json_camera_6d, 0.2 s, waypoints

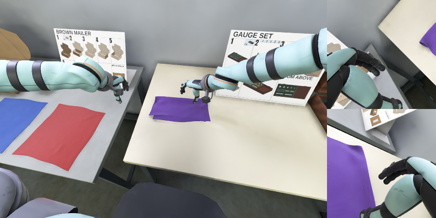R 113 -56 586, -8 55 83, -65 -66 38, 59, tips 13 3 104, 18 75 105, 3 75 105. L -168 -60 536, 3 59 81, -18 80 -58, 56, tips 12 -5 104, 18 -73 105, 3 -73 105. Base. Head 11 46. Camera 517, -3 -60 -80
{"right": {"position": [0.113, -0.056, 0.586], "rotation": [-0.753, 0.512, -0.413, -0.654, -0.656, 0.378], "gripper": 0.059, "thumb": [0.013, 0.003, 0.104], "index": [0.018, 0.075, 0.105], "middle": [0.003, 0.075, 0.105]}, "left": {"position": [-0.168, -0.060, 0.536], "rotation": [0.984, 0.127, -0.128, -0.178, 0.796, -0.578], "gripper": 0.056, "thumb": [0.012, -0.005, 0.104], "index": [0.018, -0.073, 0.105], "middle": [0.003, -0.073, 0.105]}, "base": [0.000, 0.000, 0.000], "head": [0.201, 0.800]}

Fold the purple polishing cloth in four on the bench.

{"right": {"position": [0.095, -0.049, 0.589], "rotation": [-0.536, 0.665, -0.520, -0.841, -0.476, 0.258], "gripper": 0.059, "thumb": [0.013, 0.003, 0.104], "index": [0.018, 0.075, 0.105], "middle": [0.003, 0.075, 0.105]}, "left": {"position": [-0.169, -0.059, 0.537], "rotation": [0.984, 0.126, -0.128, -0.178, 0.798, -0.575], "gripper": 0.056, "thumb": [0.012, -0.005, 0.104], "index": [0.018, -0.073, 0.105], "middle": [0.003, -0.074, 0.105]}, "base": [0.000, 0.000, 0.000], "head": [0.190, 0.799]}
